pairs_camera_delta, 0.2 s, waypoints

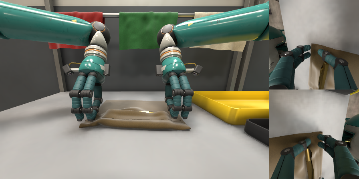R 107 58 246, -1 96 -27, -1 -27 -96, 17, tips 0 -17 146, 12 17 147, -12 17 146. L -111 60 234, 0 97 -26, 1 26 97, 18, tips 0 19 146, 12 -17 146, -12 -17 146. Base. Head 0 13. Camera 135, 0 -98 -22

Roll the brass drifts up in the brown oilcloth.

R: position x=+0 y=+1 z=-1 rotation rx=-0.1 ry=+0.0 rz=+0.0 grip=+3 thumb thumb_x=+0 thumb_y=-2 thumb_z=+1 index index_x=+0 index_y=+0 index_z=+0 middle middle_x=+0 middle_y=+0 middle_z=+0 | L: position x=+0 y=+2 z=-2 rotation rx=-0.3 ry=+0.0 rz=+0.0 grip=+3 thumb thumb_x=+0 thumb_y=+4 thumb_z=+1 index index_x=+0 index_y=+0 index_z=+0 middle middle_x=+0 middle_y=+0 middle_z=+0 | base forward=+0 left=+0 turn_left=+0.0 | head pan=+0.0 tilt=+0.1
